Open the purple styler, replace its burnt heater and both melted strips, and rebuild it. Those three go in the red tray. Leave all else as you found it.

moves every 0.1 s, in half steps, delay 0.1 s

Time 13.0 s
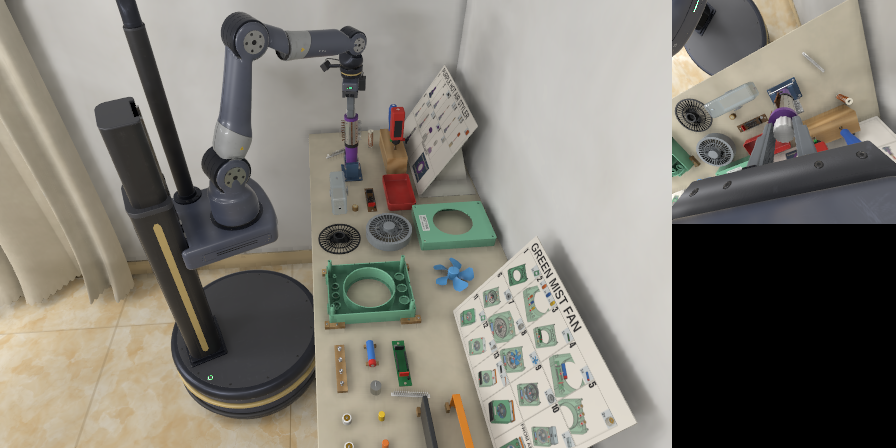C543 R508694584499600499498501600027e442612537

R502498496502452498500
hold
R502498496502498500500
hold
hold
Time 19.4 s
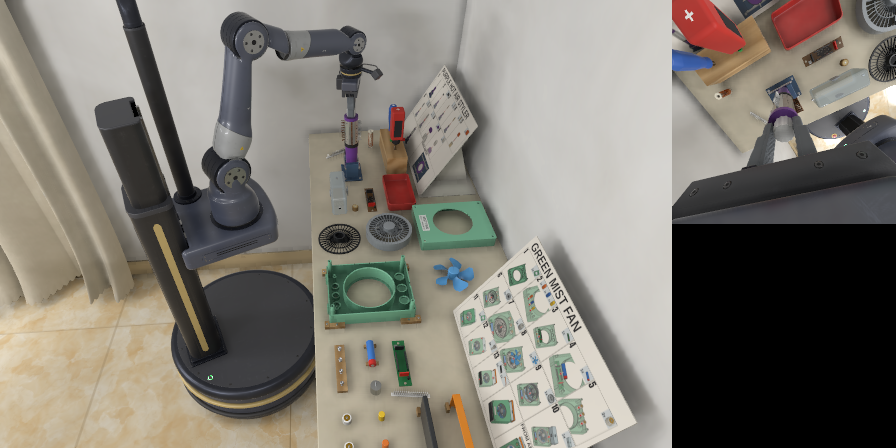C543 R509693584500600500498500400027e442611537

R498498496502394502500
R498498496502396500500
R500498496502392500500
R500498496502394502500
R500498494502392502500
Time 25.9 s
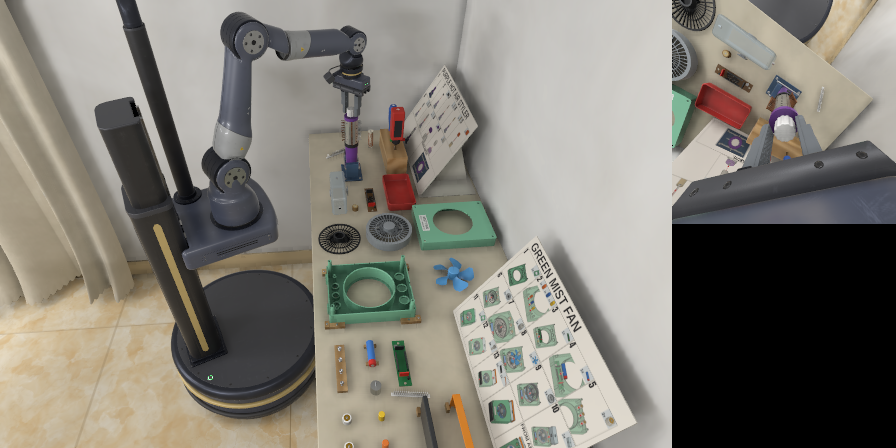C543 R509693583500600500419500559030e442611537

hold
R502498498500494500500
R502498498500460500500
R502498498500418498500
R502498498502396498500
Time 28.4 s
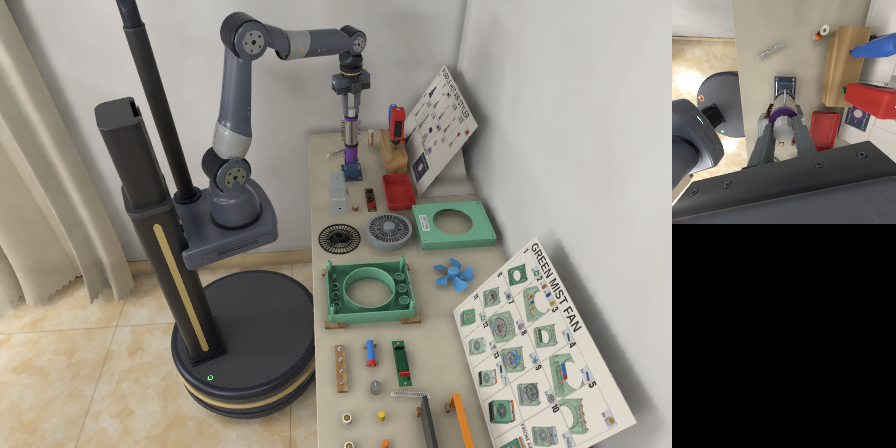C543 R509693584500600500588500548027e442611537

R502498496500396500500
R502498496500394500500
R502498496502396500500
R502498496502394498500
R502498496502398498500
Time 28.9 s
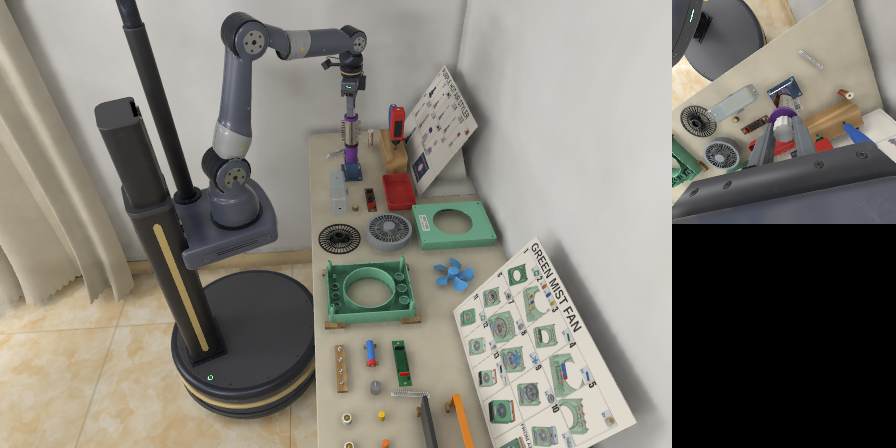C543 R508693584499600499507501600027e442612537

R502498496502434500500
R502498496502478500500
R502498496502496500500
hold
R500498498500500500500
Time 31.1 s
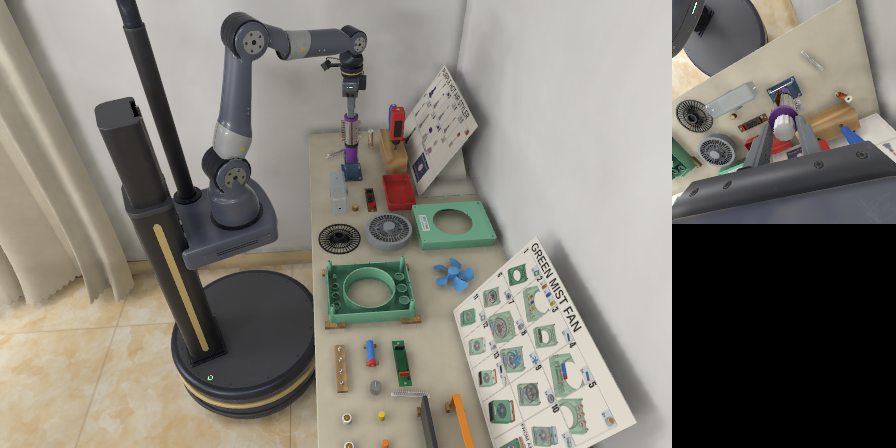C543 R509693583500600500520500598035e442612537

R500498500498608500500
R500500498500606500500
R500500498500606500500
R500498498498606502500
R500498500498606502500
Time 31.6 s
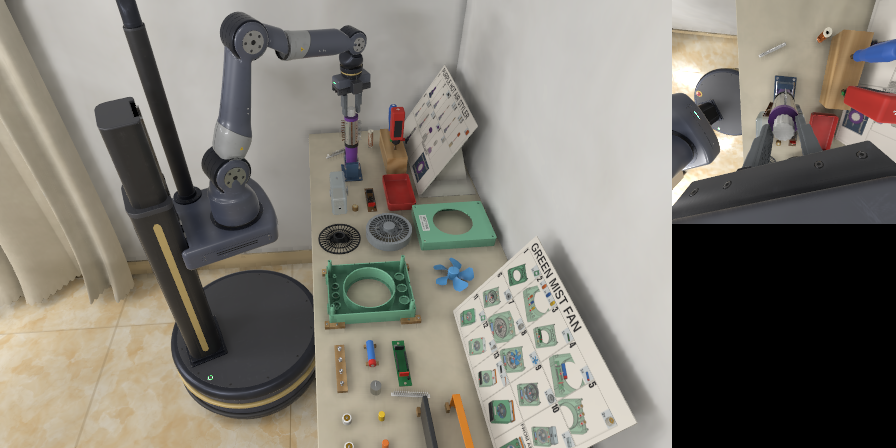C543 R509693583500600500594500534035e442611537

R500500498500606500500
R498500498500604500500
R498498498498606500500
R500498498498606500500
R500500498500606500500
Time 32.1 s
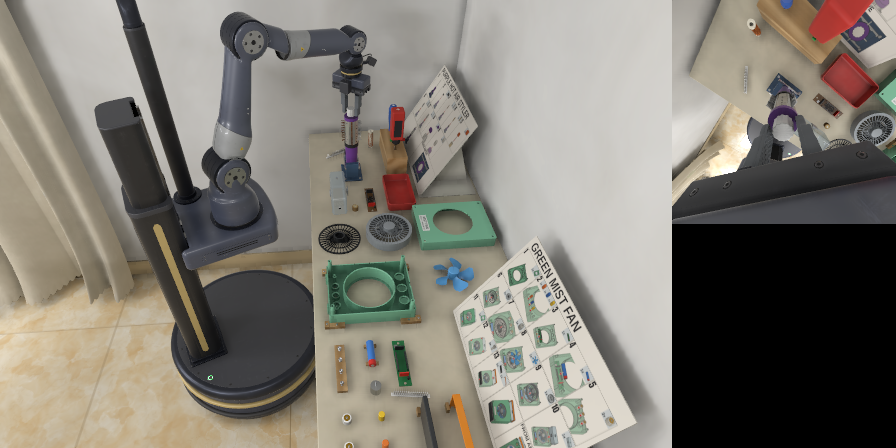C543 R509693583500600500579500439035e442611537

R500500498500608500500
R500498500500606500500
R500498500500604502500
R498498498500606502500
R498500498498606500500
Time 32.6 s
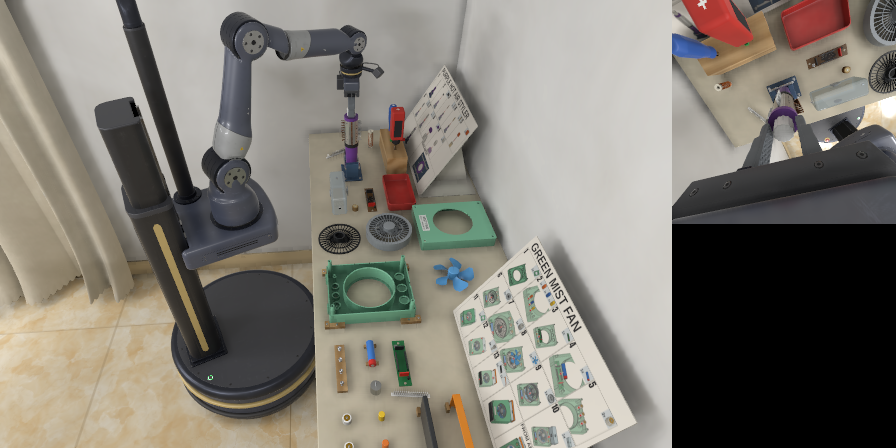C543 R509693583500600501489500401035e442611537

R500500498498604500500
R500498498500604500500
R500498498500606500500
R500500498498604500500
R500500498498604500500
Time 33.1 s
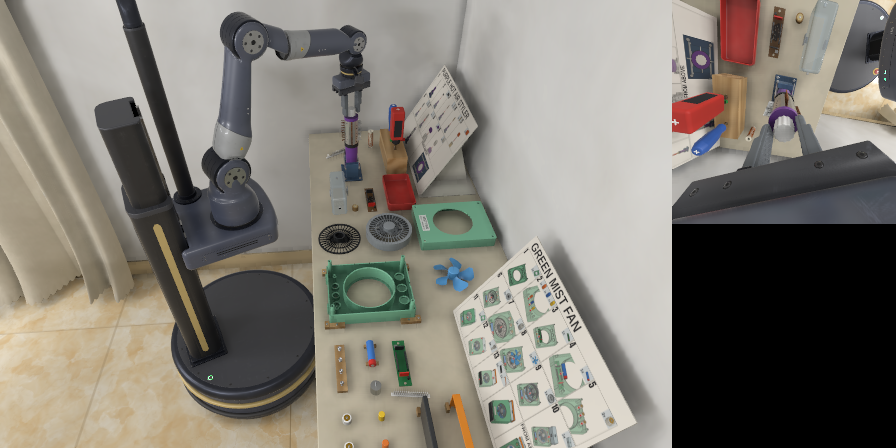C543 R509693583500600500410500456035e442611537

R498498498500606500500
R498498498500606500500
R500498498500608500500
R500500500500580500500
R500500500500538500500
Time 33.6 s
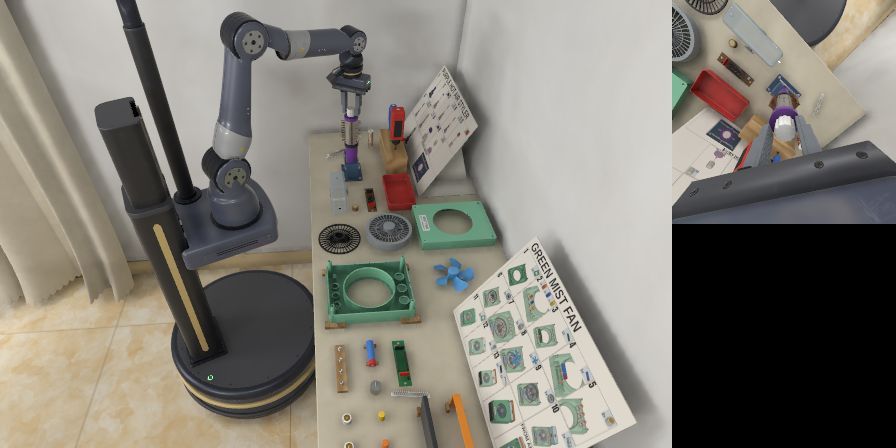C543 R509693583500600500414500551035e442611537

hold
hold
R498498498500498500483
hold
R500498498500500500500
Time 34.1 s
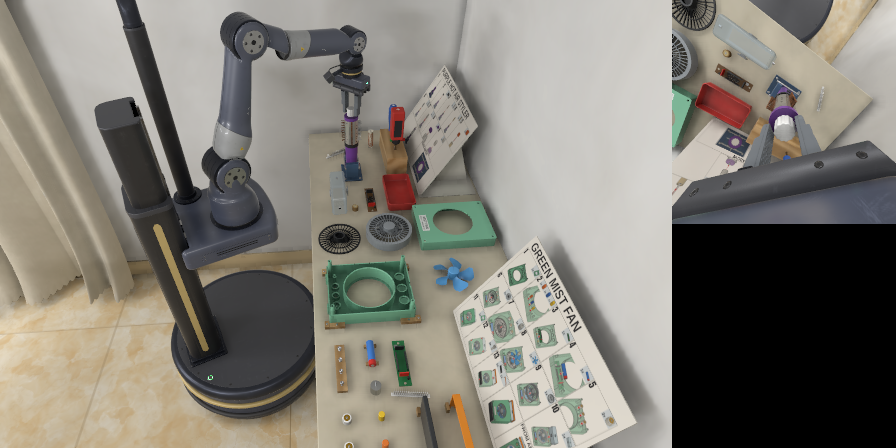C543 R509693583500600500419500559029e442611537

hold
R500500496500492500500
R500500496500456500500
R500498496500416500500
R500498498502396500500
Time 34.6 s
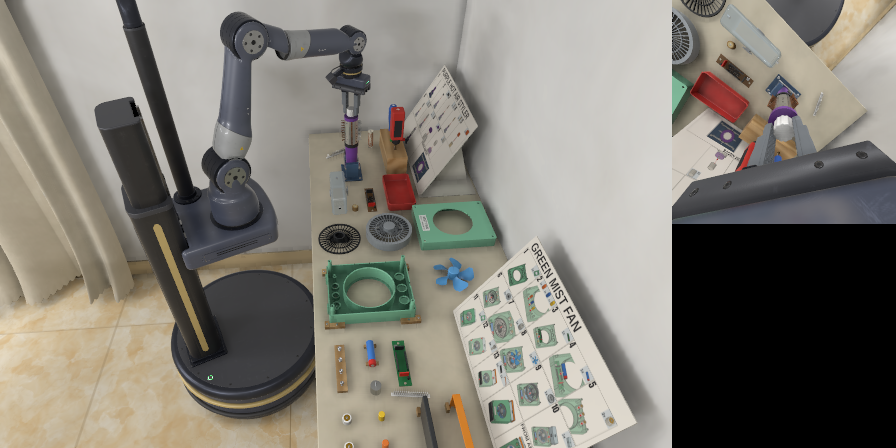C543 R509693584500600500408500539026e442611537

R500498498502390500500
R500498498502394500500
R500498498502396500500
R500498498502394500500
R500498498502396500500
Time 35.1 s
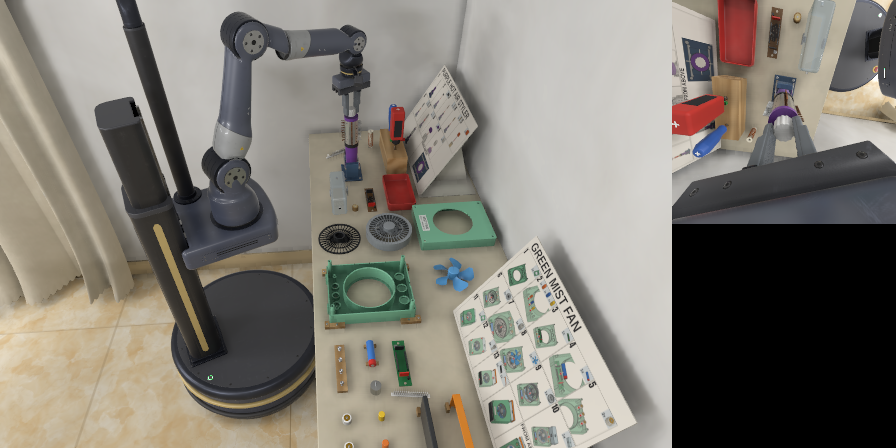C543 R509693584500600500418500442026e442611537

R500498498502392500500
R500498496502394500500
R500498496504394500500
R500498496504396500500
R500498496504394498500
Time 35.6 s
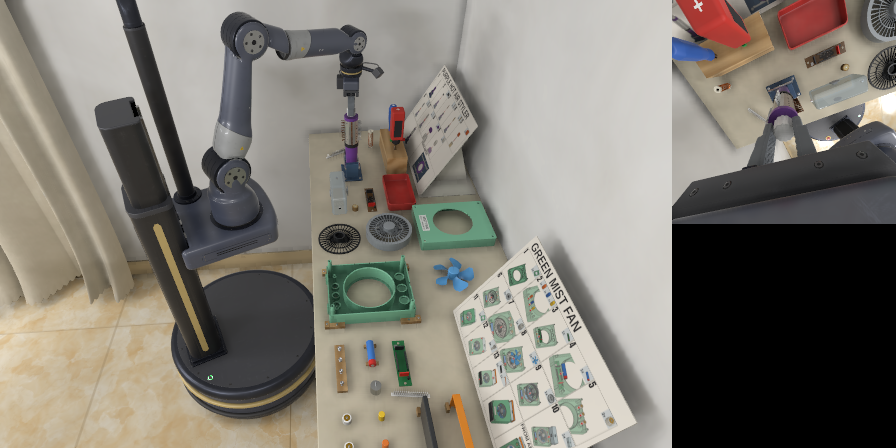C543 R509693584499600500506500400026e442612537

R500498496504394498500
R500498496502396500500
R500498496502396500500
R500498496502394500500
R500498496502392500500
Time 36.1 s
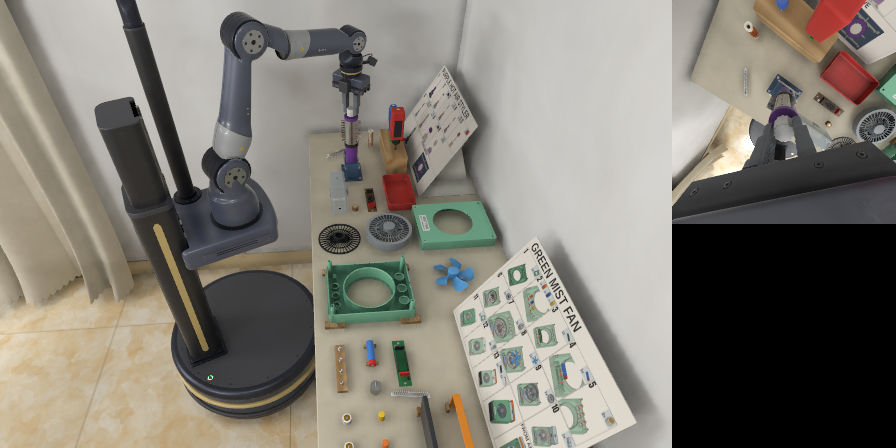C543 R509693584500600500588500453026e442611537

R500498496502394502500
R500498496502394502500
R500498496502394500500
R500498496502392500500
R500498496502394500500
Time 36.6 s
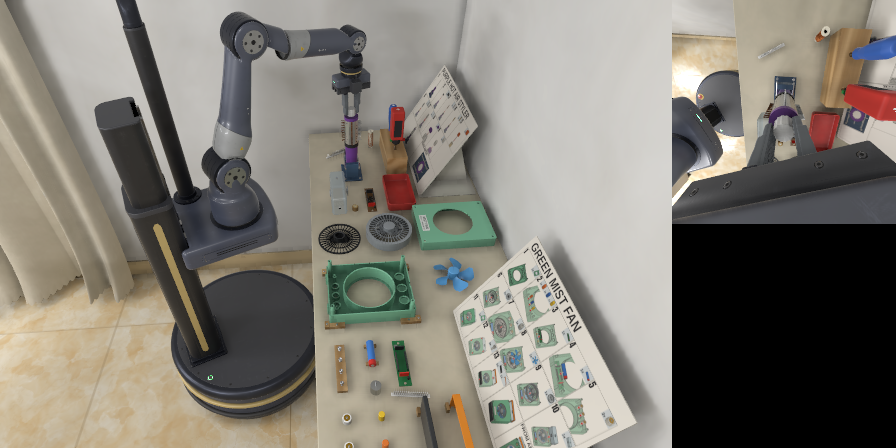C543 R509693584500600500587500549026e442611537

R500498496502392500500
R502498496500394500500
R502498496502392500500
R502498496502394498500
R500498496502402498500
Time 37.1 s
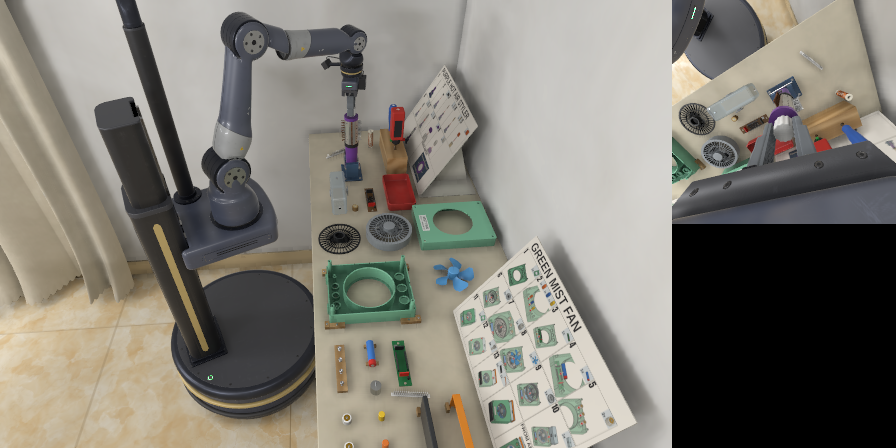C543 R509692584499600500504500600026e442612537

R500496496500438498500
R500494498500480500500
R500494498500496500500
hold
hold
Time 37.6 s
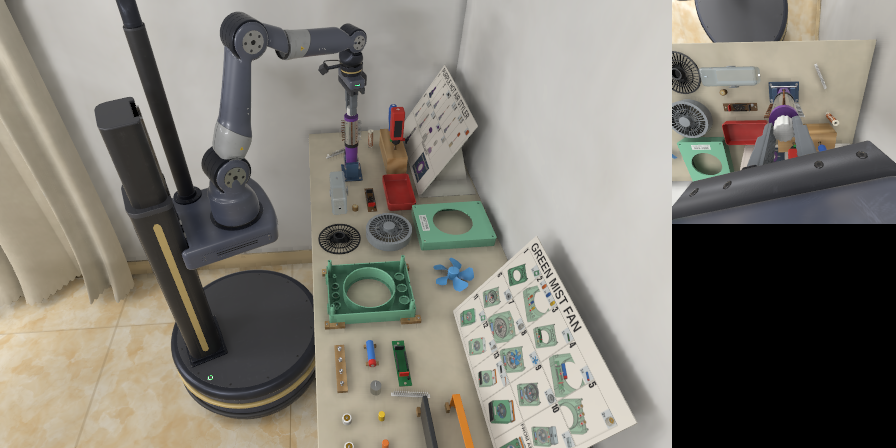C543 R509692583500600500466500594026e442611537

R500472498
R500448500500502500500
R500450510500506500500
R500472528500512500500
R500504550500524500500
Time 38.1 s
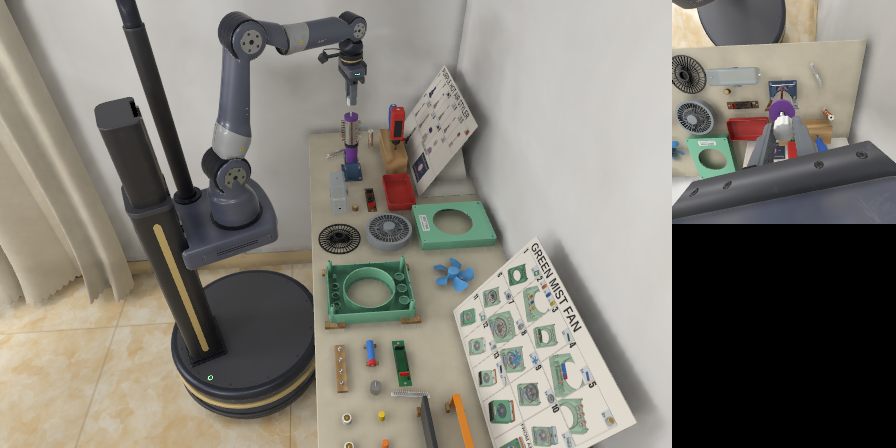C543 R509683585500600500470500595026e441611536

R501530570500538500500
R501550576500554500500
R501560574500566500500
R501562566500570500500
R501566562500574500500
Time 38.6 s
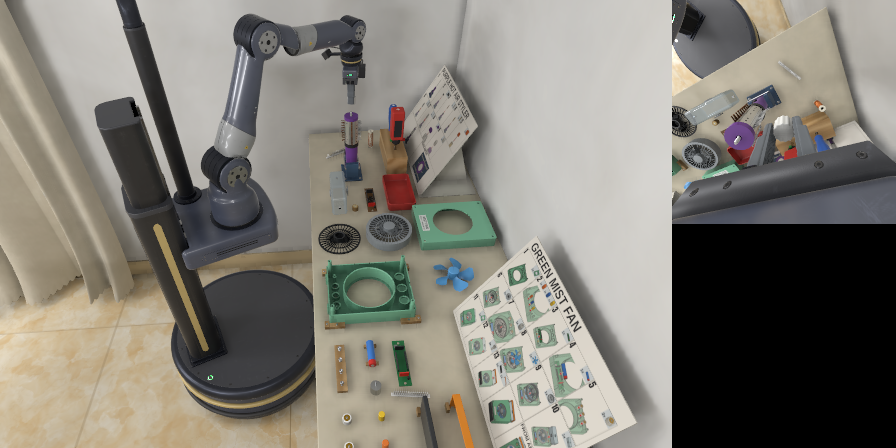C543 R509694604500600499516501599026e448616547

R500566556500574500500
R500564552500574500500
R498570550500574500500
R500574546500572498500
R500582542500570498500
